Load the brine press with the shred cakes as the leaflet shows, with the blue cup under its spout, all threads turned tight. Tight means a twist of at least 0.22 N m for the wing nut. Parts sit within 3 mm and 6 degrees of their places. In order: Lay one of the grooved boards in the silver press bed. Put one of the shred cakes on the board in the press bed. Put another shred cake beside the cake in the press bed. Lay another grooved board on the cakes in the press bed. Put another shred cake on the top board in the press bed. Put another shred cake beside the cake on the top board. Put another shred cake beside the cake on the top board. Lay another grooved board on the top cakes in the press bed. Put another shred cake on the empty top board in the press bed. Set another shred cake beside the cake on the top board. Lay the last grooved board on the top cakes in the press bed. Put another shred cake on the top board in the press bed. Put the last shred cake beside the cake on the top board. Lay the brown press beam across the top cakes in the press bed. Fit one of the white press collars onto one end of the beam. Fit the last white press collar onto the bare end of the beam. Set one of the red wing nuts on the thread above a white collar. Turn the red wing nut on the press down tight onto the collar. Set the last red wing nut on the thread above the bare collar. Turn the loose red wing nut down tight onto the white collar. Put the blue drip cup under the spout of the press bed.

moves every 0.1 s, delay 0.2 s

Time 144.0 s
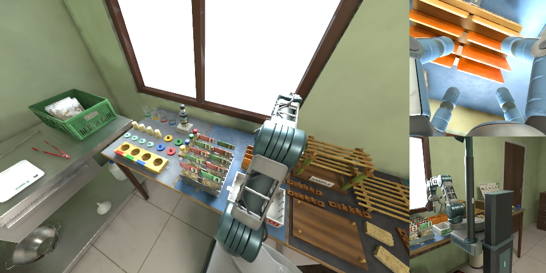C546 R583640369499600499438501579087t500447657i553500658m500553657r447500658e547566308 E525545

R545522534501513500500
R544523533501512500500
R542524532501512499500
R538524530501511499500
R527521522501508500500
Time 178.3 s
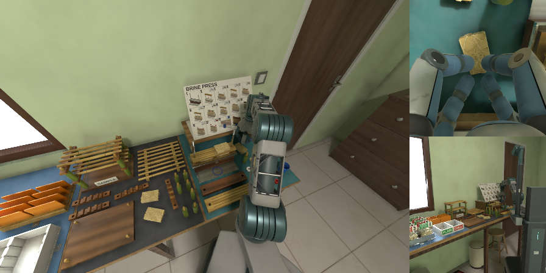C546 R559657394499600499408500540020t500480658i520500657m500520657r480500657e549572326 E525545

R500501500
hold
hold
R501506500
R501515500
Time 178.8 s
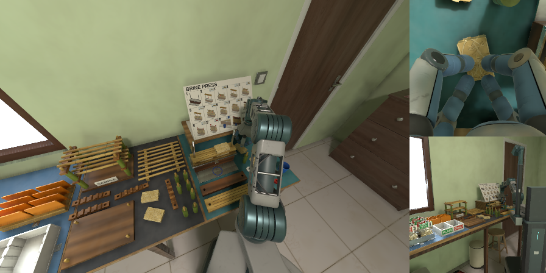C546 R559660394500600499409500540020t500480658i520500657m500520657r480500657e549572326 E525545

R501519501
R501518501
R501516501
R501513501
R500508501
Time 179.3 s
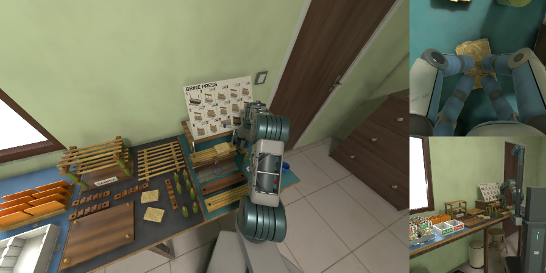C546 R559668394500600499409500541020t500480658i520500657m500520657r480500657e549575329 E525545

R500503500
Rt500499500
hold
Ri501500501
R506502499r499500501
R514502499t500499500m500501501
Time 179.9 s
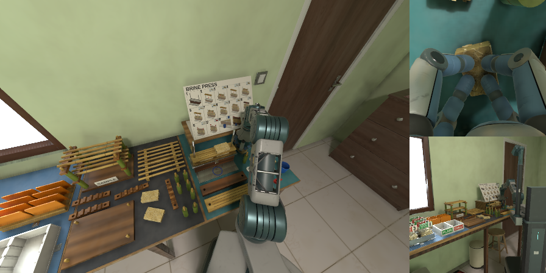C546 R560670394500600500409500540020t500480657i520500657m500520657r480500657e550576330 E525545

R520501499
R524501499
R525501499m500499500
R524502498
R523502498t500498501m500498499
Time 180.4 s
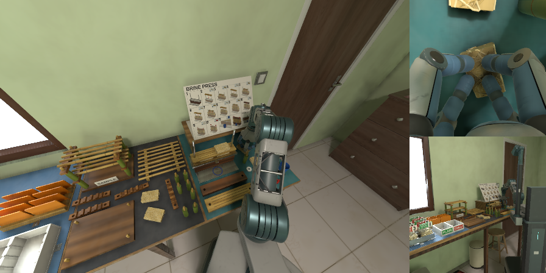C546 R568670394499600500408500540023t500480657i521500658m500522658r480500658e555576330 E525545

R520501499m500497499
R514501499
R507501499m500496499
R503497500
R502493500i500500499m500496498
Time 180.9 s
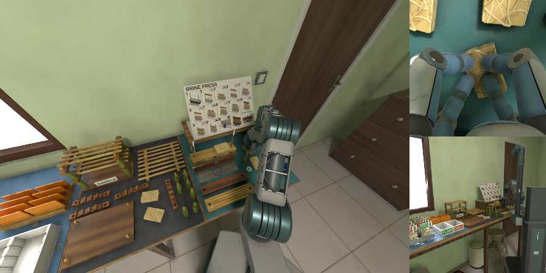C546 R576670394499600499408499540023t500479658i521500658m500522658r480500658e559577330 E525545

R502494500i499500499
Rt500501500m500499500
R499499500m500501500
Rm500502501
hold
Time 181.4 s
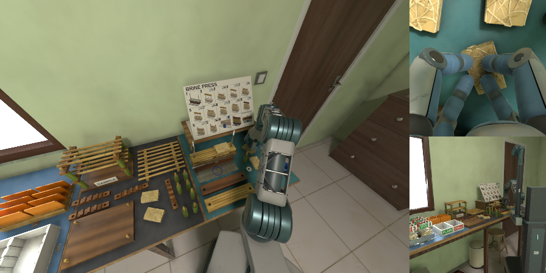C546 R576668394500600499409500541020t500479658i520500657m500519657r480500658e559576329 E525545

hold
R502491497t500491499i509500500m500510500r491500499
R504483491502500499500t500479500i521500501m500522500r479500500
R509479477506500497500t500469500i532500501m500532500r469500500
R512480466508500496500i526500500e488467460
R511484467507500496500
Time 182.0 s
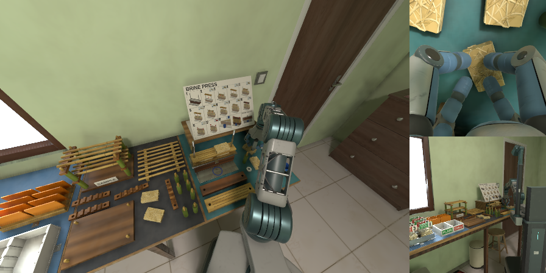C546 R578664391501600502409500540048t500466658i532500658m500533658r467500658e558570323 E525545

R508491476505500497500
R505497488
R502499496
R500500500500500500500
hold
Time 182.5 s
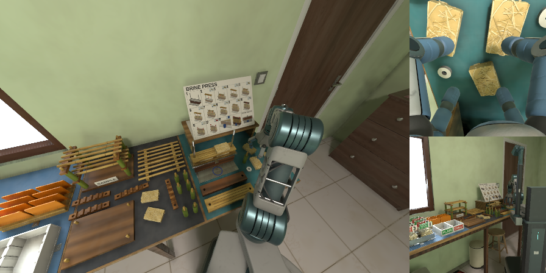C546 R582658379506599512409500540087t500447658i553500658m500553658r447500658e555561311 E525545

hold
R500508500
R500516499
R501519499
R501518500
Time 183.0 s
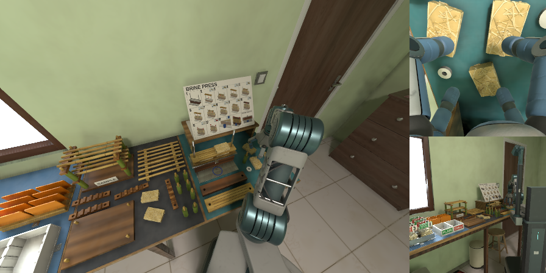C546 R582660379506599512409500540087t500447658i553500658m500553658r447500658e555562312 E525545

R501515501
R500512501
R500506500
hold
hold
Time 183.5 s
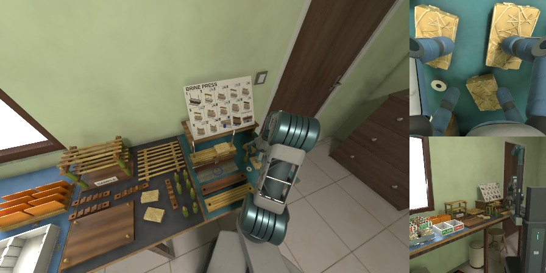C546 R582668379506599512409500540087t500447658i553500657m500553658r447500658e556564315 E525545

R500501500
R501501499
R503500493
R505500487
R507500483
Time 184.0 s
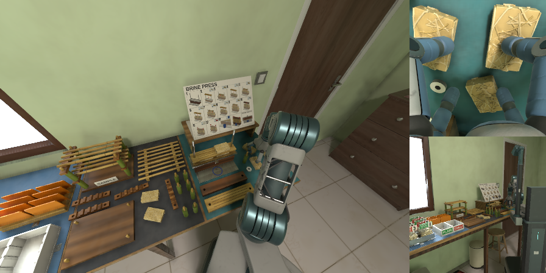C546 R583669378506599512409500540087t500447658i552500657m500553658r447500658e557564314 E525545

R507500481
R508500480
R507500480i503500501
R507500483
R505500486
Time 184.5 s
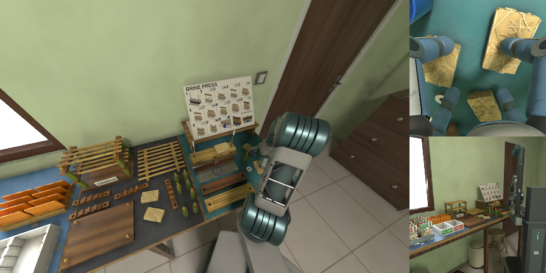C546 R587668368506599512409500541087t500447658i552500657m500553658r447500658e558560308 E525545

R503500492i503500500
R501500497
R501496499i504500500
R500492500
R500493500
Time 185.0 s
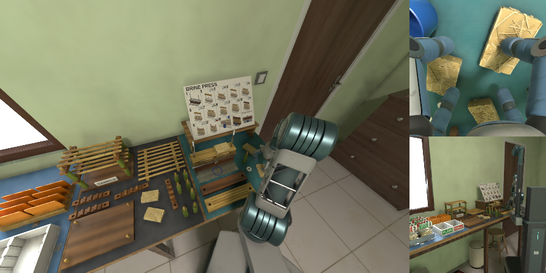C546 R588667364506599512409500541087t500447658i554500658m500553658r447500658e558559306 E525545

Ri499500500
hold
hold
R500489501498500505500
R499477500496500510500i499500500
R492464497
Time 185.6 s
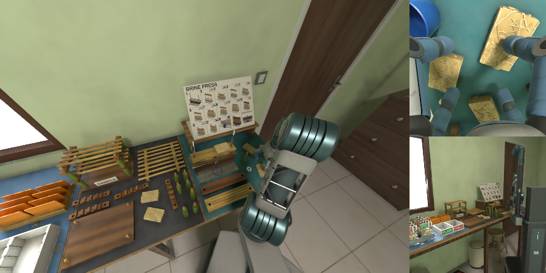C546 R588666364505599512409500540087t500447658i554500658m500553658r447500658e558558305 E525545

R481458494499501503500
R463465490
R453478486499501500500e465492476
R446490484498502500500
R442496483498502500500
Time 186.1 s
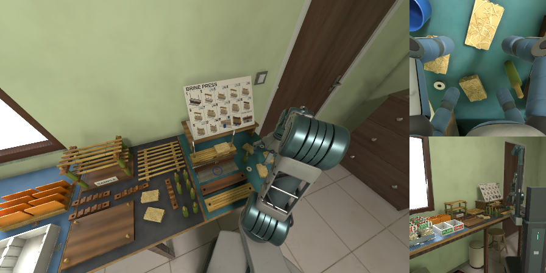C546 R574647360497600508409494542087t500447658i554500658m500553658r447500658e548554294 E525545

R443499483499502500500
R444500482499502500500
R442500482498502500500
R442500482498502500500
R443500482498502500500
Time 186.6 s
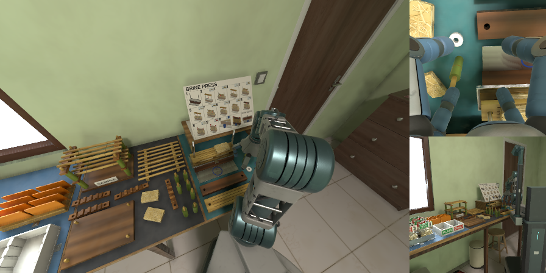C546 R547646351498600507411495546087t500447658i554500658m500553658r447500658e533552281 E525545

R443500482
R443500483499502500500
R444499483499502500500e479500487
R444499483499502500500
R443500483499502500500
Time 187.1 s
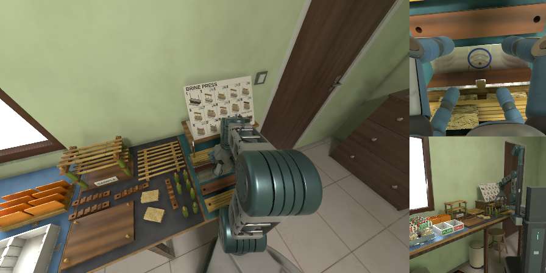C546 R516646341499600505413497549087t500447658i554500658m500553658r447500658e522552272 E525545

R443500483499502501500
R443499482499502501500
R443499482
R443500483499501500500
R444500483498502500500
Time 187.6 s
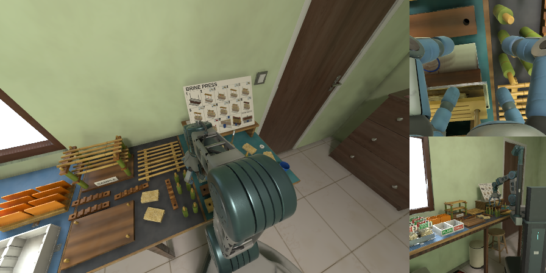C546 R485646332499600503415498553087t500447658i554500658m500553658r447500658e512552269 E525545

R444500482498502501500
R443500482499502501500
R443500483
R445505483499502500500
R448512484
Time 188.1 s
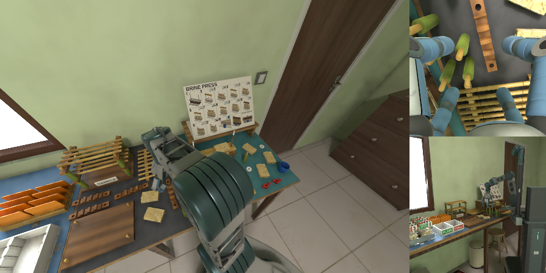C546 R451646321500600500417500556087t500447658i554500658m500553658r447500658e498555272 E525545

R458525487499501501500
R471535491500501501500
R485534496e481512504
R495525499e489508502
R500513500
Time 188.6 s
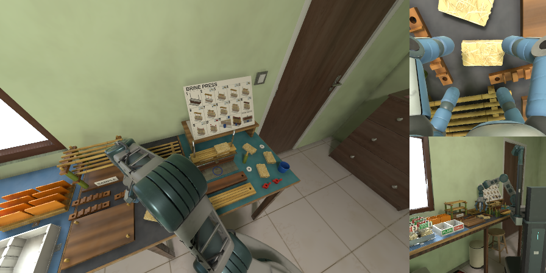C546 R432658314501600499418501558087t500447658i554500658m500553658r447500658e482563275 E525545

R501504501500500501500
hold
hold
hold
hold
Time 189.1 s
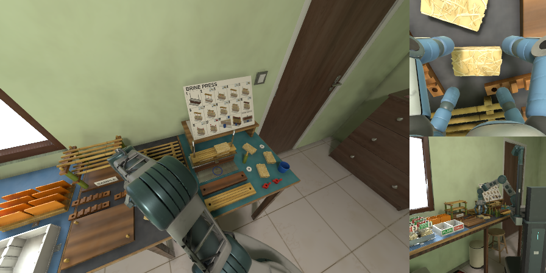C546 R431663315500600499419500558087t500447658i554500658m500553658r447500658e481563276 E525545

R501507501
R501516502500499500500
R501521503
R501522502500499500500
R501518501
R501513500
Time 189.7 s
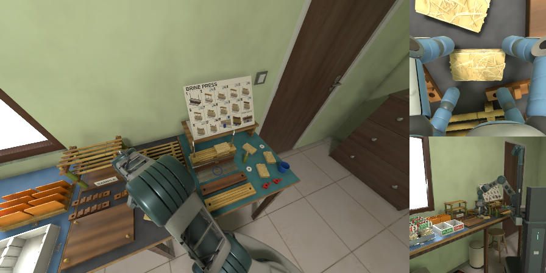C546 R432671315500600499418501557087t500447658i554500658m500553658r447500658e479566278 E525545

R500507500
hold
hold
Rt500511500i489500500m500489500r511500500
Rt500503499i495500499m500495499r505500499
